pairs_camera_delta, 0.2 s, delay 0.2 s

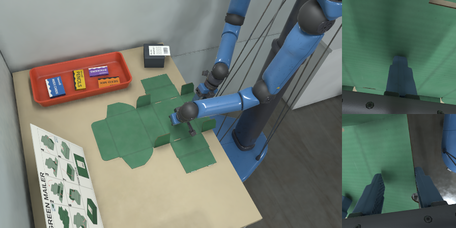R 137 -55 1557, -42 65 63, 82 -3 58, 50. L 21 35 1472, -25 21 94, -91 27 -30, 0. Base. Camera 1996, 8 -59 -80

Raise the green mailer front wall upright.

R: position x=-7 y=-14 z=-39 rotation rx=-1.0 ry=+1.0 rz=-0.8 grip=-1 | L: position x=+0 y=+6 z=+8 rotation rx=-0.1 ry=+0.4 rz=-0.3 | base forward=+0 left=+0 turn_left=+0.0
